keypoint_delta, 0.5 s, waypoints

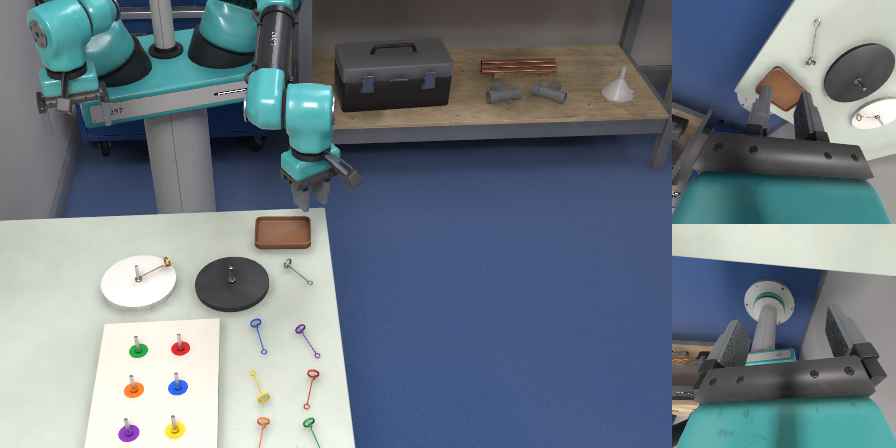R -458 857 1295, 0 100 0, -94 0 -35, 94. L -25 942 1185, 0 100 0, -81 0 -59, 30. Camera 1887, 1 65 76, 100 -2 0

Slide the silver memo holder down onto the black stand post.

R500500500 L488605455508499494498499506
